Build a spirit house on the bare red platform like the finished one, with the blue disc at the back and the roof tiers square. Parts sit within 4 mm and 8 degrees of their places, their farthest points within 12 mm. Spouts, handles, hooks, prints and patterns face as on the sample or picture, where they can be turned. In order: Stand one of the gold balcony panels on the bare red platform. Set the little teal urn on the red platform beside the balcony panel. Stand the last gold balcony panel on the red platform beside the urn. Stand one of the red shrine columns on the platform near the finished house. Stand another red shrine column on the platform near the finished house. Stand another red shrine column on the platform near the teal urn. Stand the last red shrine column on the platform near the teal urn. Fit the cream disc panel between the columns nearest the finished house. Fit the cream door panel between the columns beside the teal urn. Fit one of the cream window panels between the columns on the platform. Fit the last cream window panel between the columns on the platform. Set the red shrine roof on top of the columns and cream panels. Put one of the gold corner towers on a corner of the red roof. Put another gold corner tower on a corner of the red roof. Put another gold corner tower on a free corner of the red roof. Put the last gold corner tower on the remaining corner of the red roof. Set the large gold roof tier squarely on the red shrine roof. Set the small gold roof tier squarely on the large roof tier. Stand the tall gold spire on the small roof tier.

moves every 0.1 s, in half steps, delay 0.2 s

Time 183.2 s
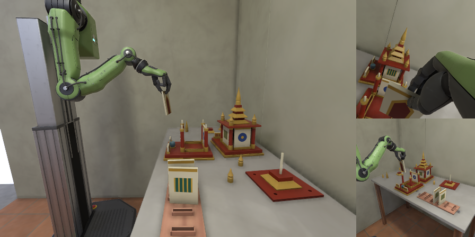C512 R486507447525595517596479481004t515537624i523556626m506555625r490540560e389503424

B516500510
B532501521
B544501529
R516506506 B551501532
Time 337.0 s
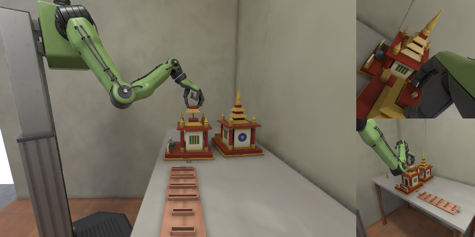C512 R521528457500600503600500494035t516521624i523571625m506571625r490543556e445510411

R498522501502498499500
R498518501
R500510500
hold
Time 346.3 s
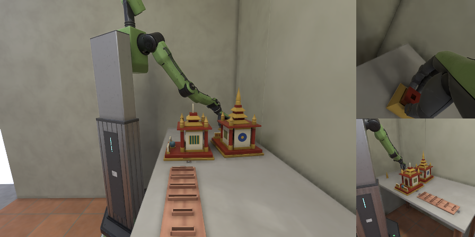C512 R592583567500600500596500528023t515526624i523564625m506563626r490540563e517506515

Rr500500497
hold
R500494500i499493498m499490496r500501497
R500482500500502500500
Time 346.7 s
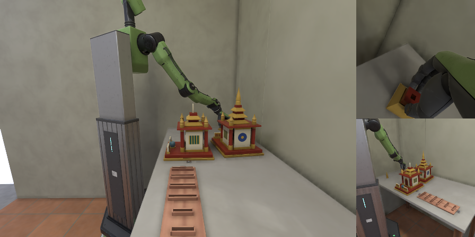C512 R592583567500600500596500528023t515525624i524563625m507562626r490540559e517506515

R497462507
R496440515499502498500r500501498
R489426523497500500500
R482418530496498501500
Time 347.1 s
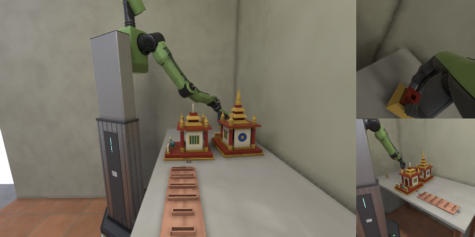C512 R591575568500600500596500527023t515525624i524564625m506563626r490541557e516507512

R476412535494494499500r500501499
R471412535494490499500
R466414534494490499500
R462414530494490499500
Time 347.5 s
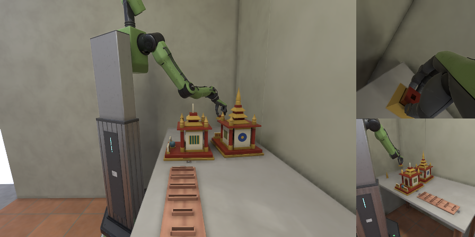C512 R586556575501600496595500531023t515525624i524564625m506563626r490543555e516507511

R459414525494488499500
R456416521494486499500
R453418517493486500500
R451420511493486500500
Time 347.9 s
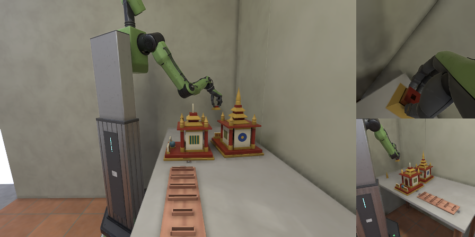C512 R578537580503600493592500539023t515525624i524564625m506563626r490543555e515507513

R453428507494488499500
R460438502496490501500
R468454501496492501500
R476468500497492500500
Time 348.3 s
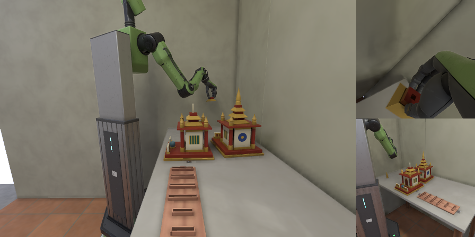C512 R568521581504599489588502548023t515525624i524564625m506563626r490543555e515507516

R484480499
hold
hold
hold
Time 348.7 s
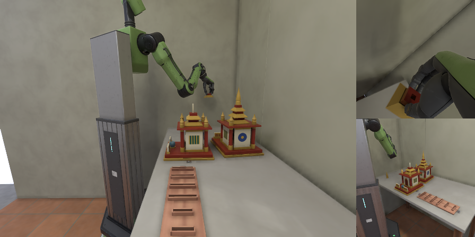C512 R565516581505599488586502551023t515525624i524564625m506563626r490543555e515507518

hold
B500500499
B497500494
B491500484
B485500472
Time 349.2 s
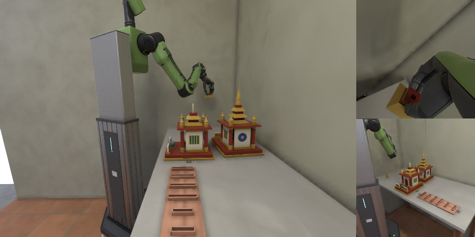C512 R565516579505599487587502550023t515525624i524564625m506563626r490543555e515507517

B479501460
Rt500518495m499489495 B474501450
R499498496 B469502442
B465502435
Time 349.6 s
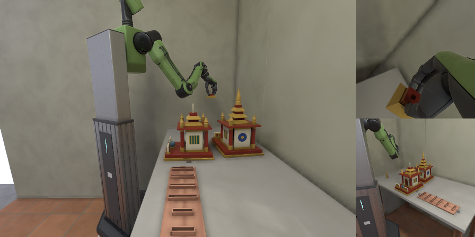C512 R567516556503599487592502540023t515525624i524564625m506563626r490543555e510507500

B462502430
R496498498500500500500 B461503427
B459503422
B459503423
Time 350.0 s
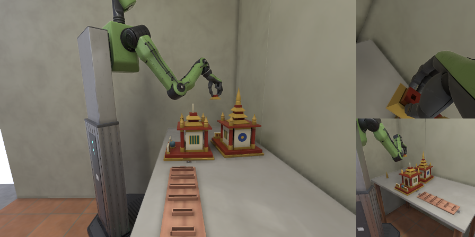C512 R563516512500599487598502520023t515525624i524564625m506562626r490543555e495507469

R497498500 B460503425
B461503428
B464503433
B467502440
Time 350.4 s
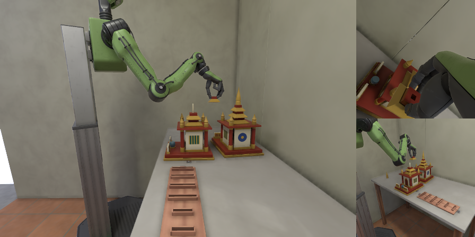C512 R546516461497599487600502494023t515525624i524564625m506562626r490543555e472507439

B471502448
R502500503 B476502457
R502500503 B482501466
B488501478
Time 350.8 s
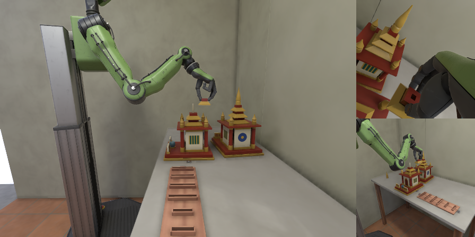C512 R531516435495599488598502480023t515525624i524563625m506562626r490543555e452507422

B494501489
R505502504
hold
hold
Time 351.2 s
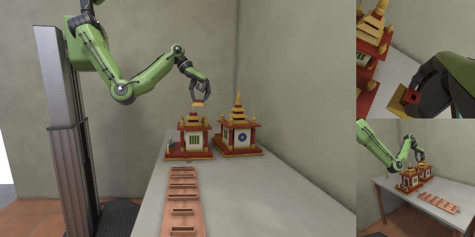C512 R526516429495599488597502476023t515525624i524563625m506562626r490543555e446507418

hold
hold
hold
hold
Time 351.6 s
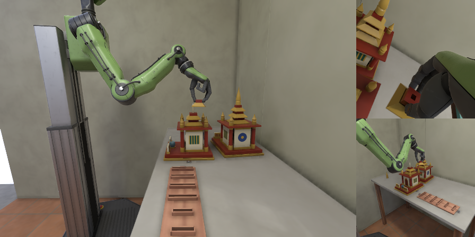C512 R526516429495599488597502476023t515525624i524564625m506562626r490543555e446507418

R501498504500500500500 B500500500
R497492520502496499500
R495484541504490499500
R492474565506482498500
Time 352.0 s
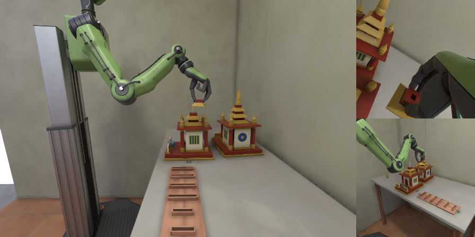C512 R526516430495599489597502477023t515525624i524563625m506562626r490543555e446507419

R489468584509478496500
R486468591509474496500
R486474587509474496500
R488492565508480497500
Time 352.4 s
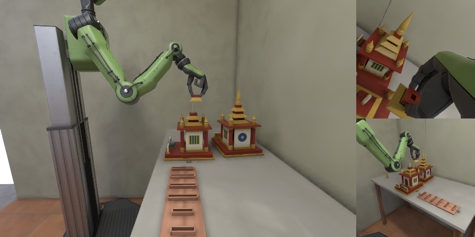C512 R524509447499600494600501493023t515525624i524563625m506562626r490543555e448508431

R490512541505488497500
R494524522503494498500
R499526508
R500518503
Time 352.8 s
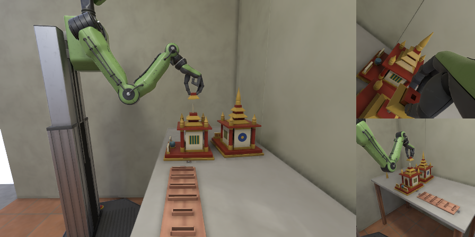C512 R522511457502600498600498504023t515525624i524564625m506562626r490543555e445511438

R498506501500500500500
R498502501
R500500500
R500500500
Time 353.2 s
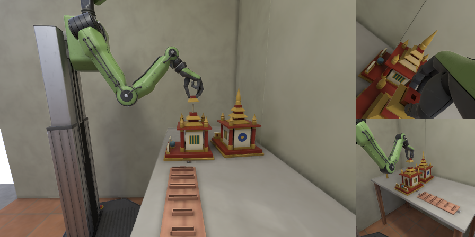C512 R522513457502600498600498504023t515525624i524563625m506562626r490543555e443511438

R502504499501502502500
R502510499t499518495m500488494
R502510499501502502500
R500510500
R500510500
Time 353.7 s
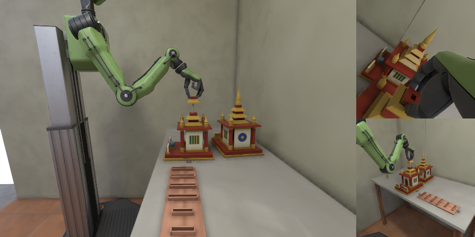C512 R522515457501600499600499503023t514525624i524563625m506562625r490543555e443512438

R500510500
R500506500
hold
hold
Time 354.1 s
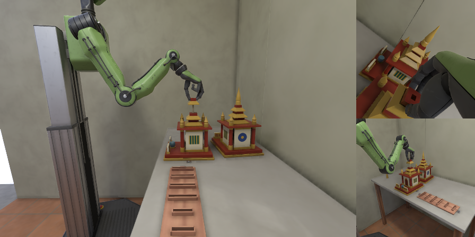C512 R522517457500600499600500503023t514525624i524563625m507562625r490543555e442512437

hold
R500518500
R498538501501500502500t501518495m499489495
R498542501
R500536500
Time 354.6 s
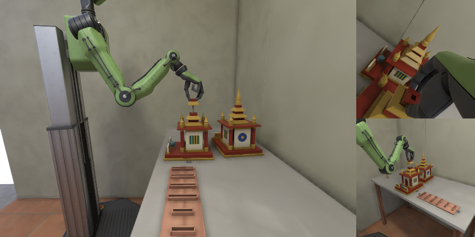C512 R522519457500600499600500503023t514525624i524563625m507562625r490543555e440513437

R500528500
R498522501
R500512500
hold
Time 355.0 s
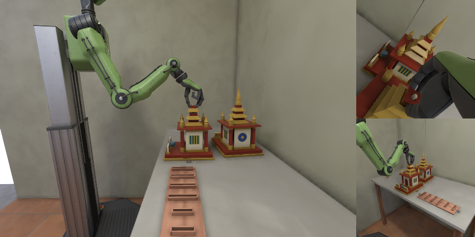C512 R522527457500600500600500503023t514525624i524563625m506562625r490543555e437515437

R500502500
hold
Rt502514497i499496499m500491497
Rt501505499i500499500m500497499
Rt500499500i500501500m500501500
Rt499498500i500502500m500502500
Rt500497500i500503500m500503500
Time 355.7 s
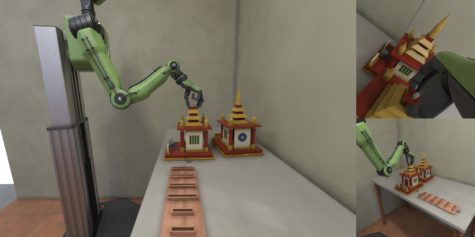C512 R522527457500600500600500503025t514524624i524564625m507563625r490543555e437515437

R500500500t500496500i500504500m500504500
R500496500t500493500i500509500m500511500r500498505
R500482500t501497500i500508500r500499506
R502472503i500506500r500500507
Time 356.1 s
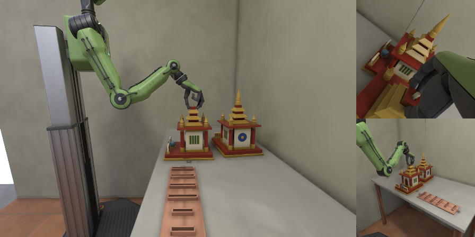C512 R522527457500600500600500503035t514519624i524569625m507569625r490542556e437515437

R504472519502498506500r500499506
R504480534505498511500i500501500
R507496537505498511500r500499503
R505510531504496509500
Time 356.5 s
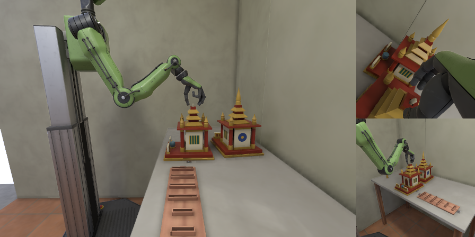C512 R522522461496600502600504504042t515518624i524575625m507575625r490541565e441512440

R501508519r500500501
R499502506
hold
hold
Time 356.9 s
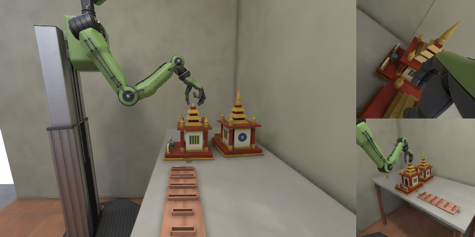C512 R523523465491600503599508506043t515518624i524575625m507575625r490540566e443511444

B500500501
B501500508
B504500521
R501500502 B507500537
R503502505 B509500549
